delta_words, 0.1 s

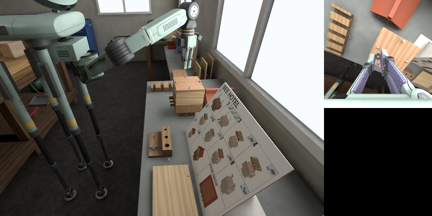R 119 306 858, 0 100 0, 48 0 -88, 13. Base. Camera 568, -1 56 83, 100 2 0

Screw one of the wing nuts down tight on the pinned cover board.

R right 6 down 18 away 3 tipaway 0 close 13 B500500500
